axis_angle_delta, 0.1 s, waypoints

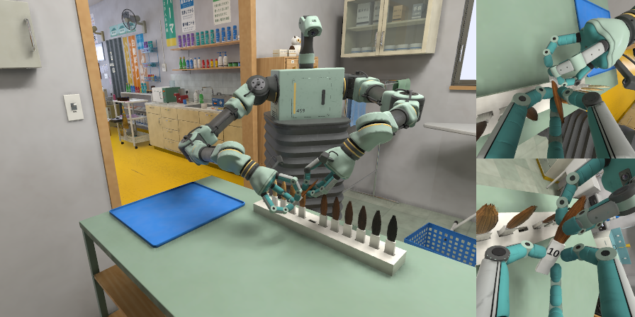R 550 -188 113, 43 74 -51, 89 -25 38, 24, tips 0 -24 132, 14 9 132, -16 10 132. L 538 -146 148, -24 -60 -76, -36 -67 64, 5, tips 0 11 147, 8 -6 146, -9 -6 146. Base. Camera 1293 -414 487, -95 8 -29, 10 99 -3

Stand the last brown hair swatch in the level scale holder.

right position: 0.0 0.0 0.0; gripper: 0.9; thumb: 0.0 0.7 -0.3; index: 0.0 -0.6 -0.2; middle: 0.1 -0.4 -0.2
left position: 0.0 -0.1 0.0; rotation: 0.27 -0.61 0.74 0.2; gripper: 0.0; thumb: 0.0 -0.8 -0.4; index: -0.8 0.7 -0.5; middle: 0.7 0.5 -0.4
base: 0.0 0.0 0.0
